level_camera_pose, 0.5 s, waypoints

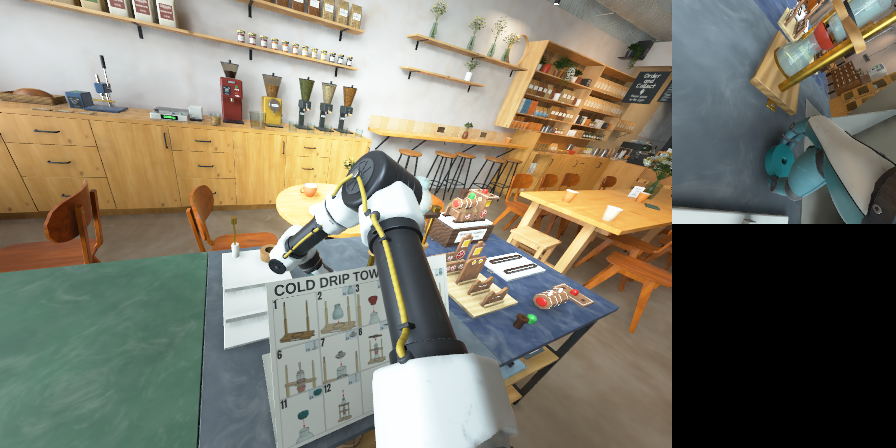R 56 541 509, 4 97 -25, 99 0 17, 45, tips 15 16 124, 23 75 126, 6 76 125, -9 40 60, -21 39 55. Base. Head -57 23. Camera 1324, 7 47 88, 99 -14 0
R514635377504597475599500517045t500500500i500500500m500500500r500500500l500500500 B500500500 E500500

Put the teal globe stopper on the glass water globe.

R513615382507597476597500526030t501518497i499491499m500490498r500501496l500502497
